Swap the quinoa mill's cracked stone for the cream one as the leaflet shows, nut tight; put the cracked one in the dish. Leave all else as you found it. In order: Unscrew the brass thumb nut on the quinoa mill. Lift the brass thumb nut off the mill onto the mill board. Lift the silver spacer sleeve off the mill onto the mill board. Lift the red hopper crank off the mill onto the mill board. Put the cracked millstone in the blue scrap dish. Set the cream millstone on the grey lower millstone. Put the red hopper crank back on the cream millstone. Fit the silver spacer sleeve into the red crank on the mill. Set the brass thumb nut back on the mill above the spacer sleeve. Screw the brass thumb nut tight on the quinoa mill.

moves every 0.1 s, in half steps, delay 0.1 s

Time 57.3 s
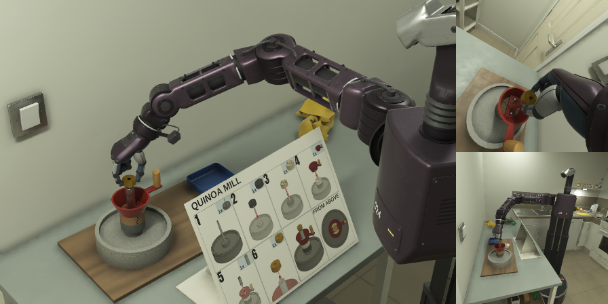C534 R442742573501600501411502455014t513522604i512559605m506537553r492534548l482534543e525676590

R503498497498442501500
Rt501517495i503480494
R505496496501494502500t501519494r500501499
hold
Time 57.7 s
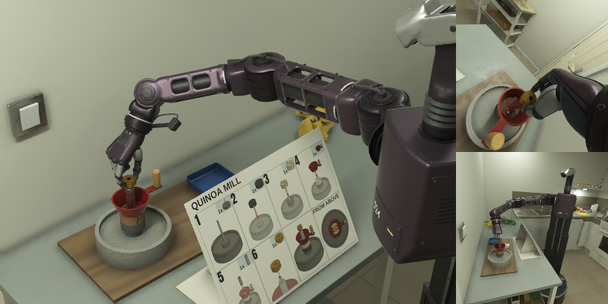C534 R442742573500600500436500423015t513521604i513558605m506538553r491535547l482535543e519683585

R504496499500500500500i503480493
hold
Rt502518495i502480494
R505496496t501509498i500490498
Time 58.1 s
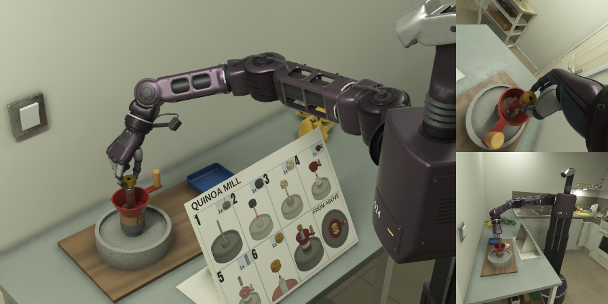C534 R442742573500600500436500423014t512521604i514559605m506538553r492536547l482535543e519683585

Rt500499500i499500500
R503496497500522500500t500498500i500502500
R503498500502556499500t501496500i501504500
R504498499500582500500t501497500
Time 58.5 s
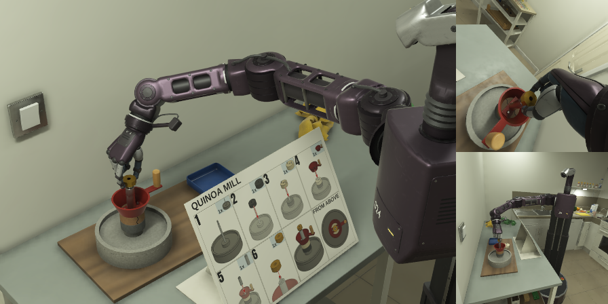C534 R442742573500600500433500425017t511519604i513560605m506538553r492536547l482535543e520683586

R505498496500588503500i500503500
R503498495498586501500i500501500
R501498494498584501500
R499498496500588500500t500498500m500499504r500500501l500500502
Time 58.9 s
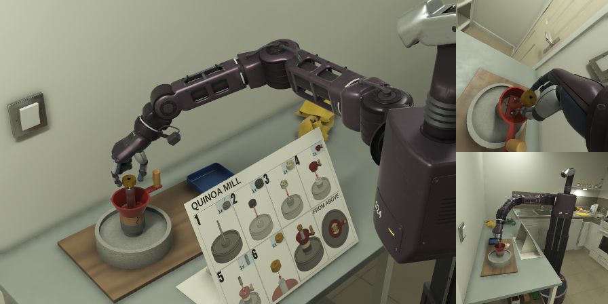C534 R443742573501600501404501472022t512516604i514564605m506538553r492536547l482535543e527679591

R500498497501594502500i499500500m500500505r500498505l500498504
R499496498501604502500m500500505r500499504l501497504
R500498500501614502500m500500505r500499506l501498504
R502500499500620500500m500499504l500500502
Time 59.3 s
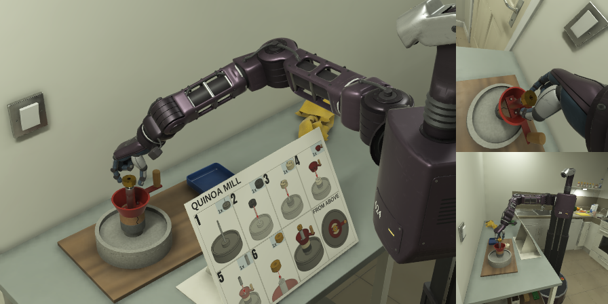C534 R443742573501600500406501534023t512515604i513564605m506537558r492534550l482533546e525678590

R500502497502624499500r500500504l500500502e429496434
R502502496500618497500t501505500i500495500m500500502r500500502l500500502e416470419
R502498496502606499500
R503494500502596499500i500494500
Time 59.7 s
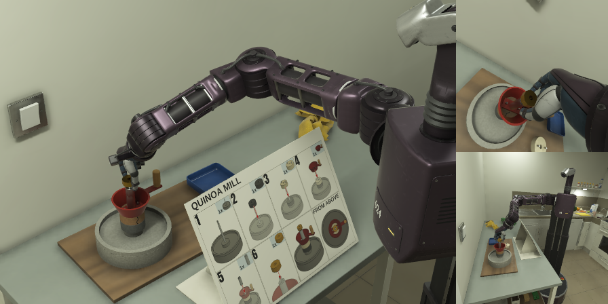C534 R443743573500600499459501591022t512515604i513563606m506536562r492534555l482533549e512677578

R503492500502566499500t500504500i500500499e451460424
R502490499502526499500i500494499m500500499
R502494499502466499500t501512497i502487497m500500498r500500498l501500498
R503498500500416500500t502518494i503479494m500500497
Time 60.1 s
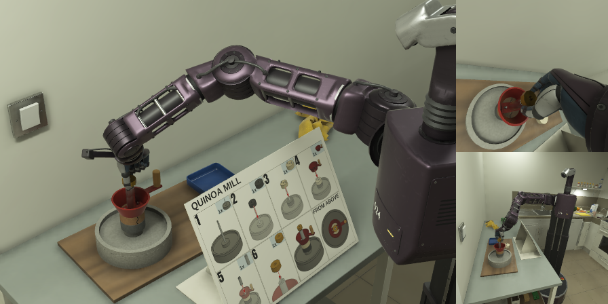C534 R442742573500600500503500600017t513520604i513561605m506537562r492534555l482533550e502670565

R504500499500386500500t502519494m500500497r500500497e568492589
R505498496498378501500t502521494i503480494m500500497l501500498e578522596
R502498496498376501500t500520494m500500497r500500498
R503496497498378501500i502479493r500500498l500500498e577528572
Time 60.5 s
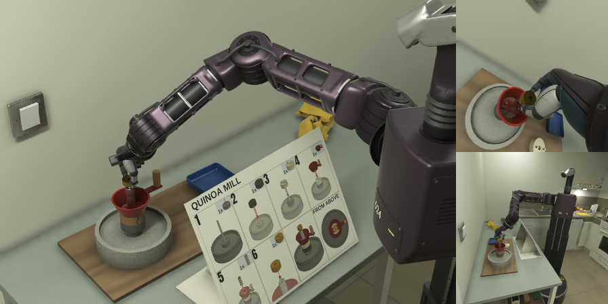C534 R443742573501600500441501581014t514521604i513559605m506537559r492534553l483533548e513669579

R503496497500388500500m500500497r500500498l500500498
R503498497500402500500
R503498497498412501500t503519494m500500498r500500498l500500498
R504498499498420501500
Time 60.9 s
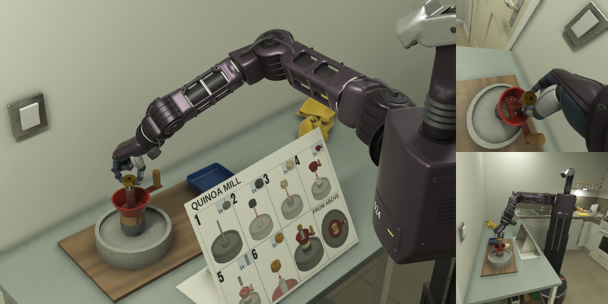C534 R442742573502600501402501518014t512521604i512559605m506537555r492534550l482533545e525673590

R503498500500424503500m500501498r500501498l500501499
R503496500501426502500
R502496499500422500500e487544487
R502496499499412498500
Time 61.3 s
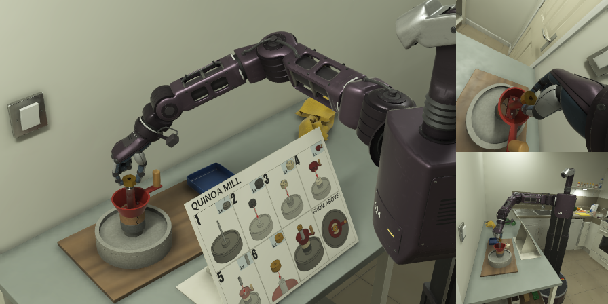C534 R443742573500600501406501465014t513521604i512559605m506537553r492534548l482534544e526675591

R503500497497414500500t500512497i502486497l500501499e458552462
R503498497498444501500t500503500i501497500l500500499
R505500496498488501500t500499500i500502500l500499500
R503496497501534502500t500497500i500503500l500499501
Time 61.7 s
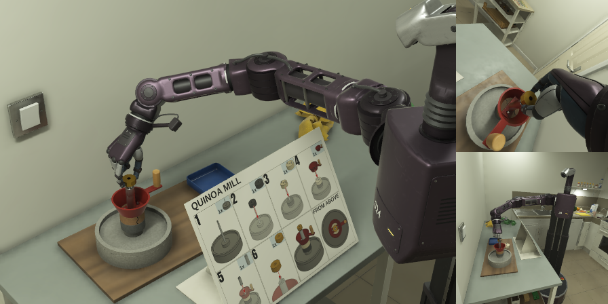C534 R442742573500600500436500423016t513520604i512559606m506538553r492535548l482534543e520684585

R504498499500566500500t501496500i500504500
R504496499500582500500t500497500
R503498497500584500500t500502500i501497500m499499510r500499507l501499506
R501498494500582503500t500509499i501490499m499499509l501500505
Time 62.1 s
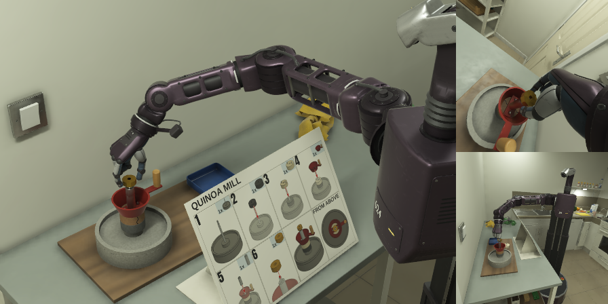C534 R443742574501600501413501450022t513517604i512563606m506538553r492535548l482533544e526681590

R499498496498574501500t501516497i502483496m500500504r500500503l500500502
R500498497498548501500t502520494i503478493m500500497r500500498l500500498
R502498499500514500500m500500497l500500498
R503498497500470500500t502520494m500500497r500500498l501501498
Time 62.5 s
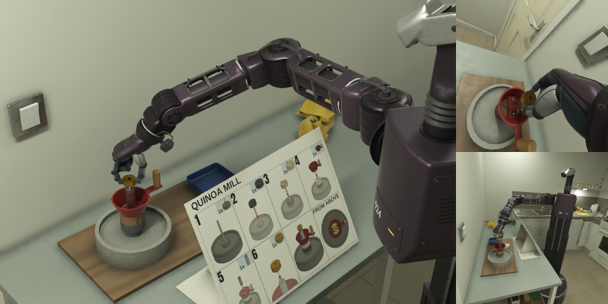C534 R442742573500600500400500495015t513521604i513559605m505537559r492534553l482533548e528678592

R502498499500440500500t501520494m500500497r500500498l501501498
R502498499501422502500r500500498
R502496499501418502500m500500498r500500498l500500498
R503496497501416502500
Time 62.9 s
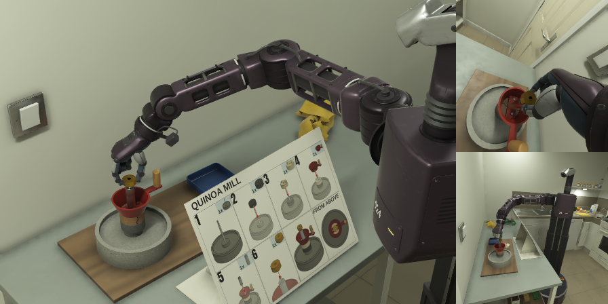C534 R443742573501600500406501465014t513521604i513559605m505536555r492534550l483534545e527680591

R503498497500420500500
R502496496498446501500t502520494m500501499r499501499l500501499
R502494496
R503492497
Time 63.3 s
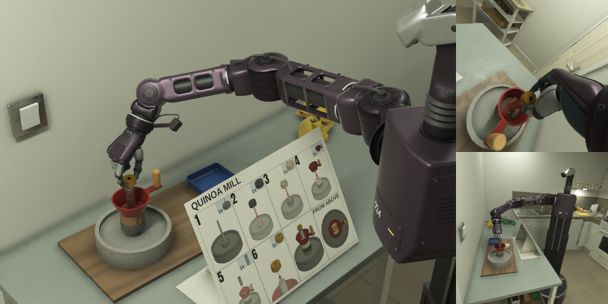C534 R442742573500600500435500424014t513521604i513559605m505537554r492534549l482534544e520684585

R503492497
Rm500500499r500501499l500501499
hold
hold
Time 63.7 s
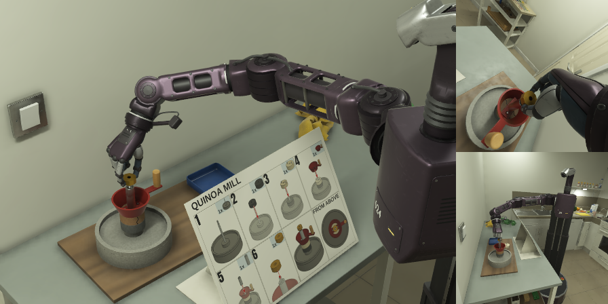C534 R442741573500600500437500423015t513521604i513559605m505538553r491535548l482535543e520684585

hold
hold
R508474501502498499500e505482506
R522454505502494499500
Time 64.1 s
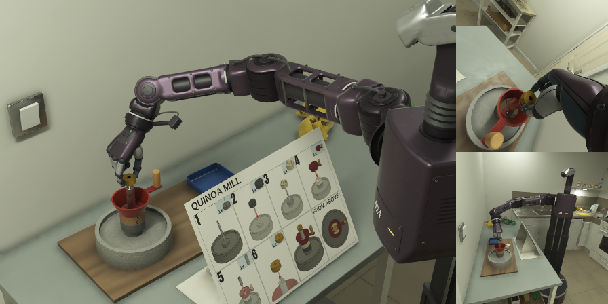C534 R442741573500600500437500423015t513521604i513559605m505537553r492535547l482535542e520684585

R551454515500488500500
R581476527500484500500
R599504536500482500500
R603524538500482500500
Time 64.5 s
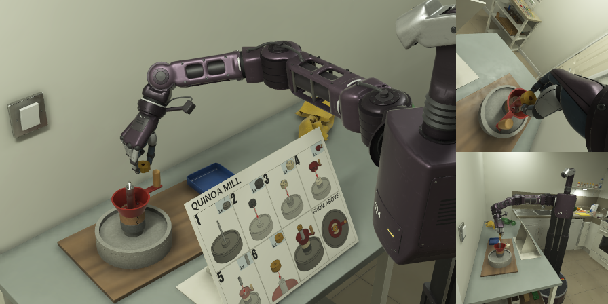C534 R453734577500600501443501418015t513521604i513559605m505537553r492535547l482535542e527679591

R600538534500482500500
R599546533499482498500
R596554533499480498500
R593558532499480498500
